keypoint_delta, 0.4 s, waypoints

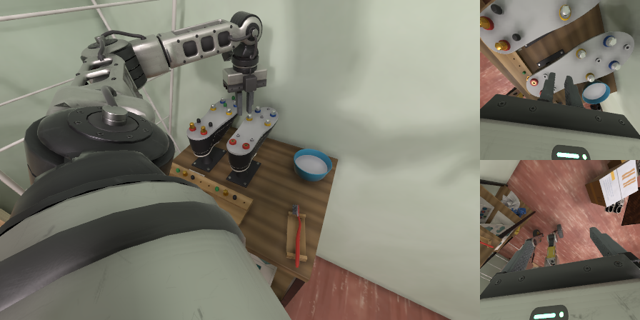R 431 267 -131, 0 100 0, 53 0 -85, 110. L 13 306 537, 0 100 1, 93 0 37, 20. Base. Head 58 44. Camera 529, 0 70 72, 100 0 0

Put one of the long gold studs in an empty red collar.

R500500500 L461509390502499493498499504 B500500500
